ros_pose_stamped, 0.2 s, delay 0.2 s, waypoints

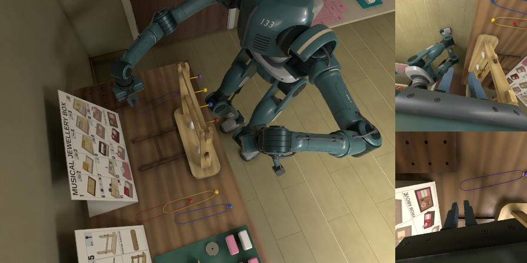R 603 -127 111, 1 2 -100, -100 2 -1, 14. L 380 342 313, -15 -39 -91, 93 -37 0, 35. Base. Camera 702 549 1097, -23 -38 -90, -84 54 -2
right_pose: {position: {x: 0.6031, y: -0.1272, z: 0.1108}, orientation: {x: -0.700, y: 0.714, z: 0.003, w: 0.012}}
right_gripper: {position: 0.0144}
left_pose: {position: {x: 0.3796, y: 0.3420, z: 0.3134}, orientation: {x: 0.808, y: 0.550, z: -0.175, w: 0.121}}
left_gripper: {position: 0.0355}
base: {forward: 0.0000, left: 0.0000, turn_left: 0.000}

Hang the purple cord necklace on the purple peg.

right_pose: {position: {x: 0.6044, y: -0.1351, z: 0.0832}, orientation: {x: -0.691, y: 0.723, z: 0.003, w: 0.002}}
left_pose: {position: {x: 0.3796, y: 0.3421, z: 0.3133}, orientation: {x: 0.808, y: 0.549, z: -0.176, w: 0.121}}
base: {forward: -0.0004, left: 0.0003, turn_left: 0.000}
